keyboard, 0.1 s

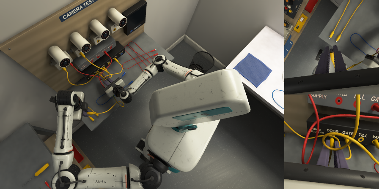R -230 956 472, -66 34 67, 72 0 70, 13. L -271 842 194, 0 100 0, 1 0 100, 12. Base. Camera 1038, 4 94 34, 100 -4 0

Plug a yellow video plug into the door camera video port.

R> x13 L> x12
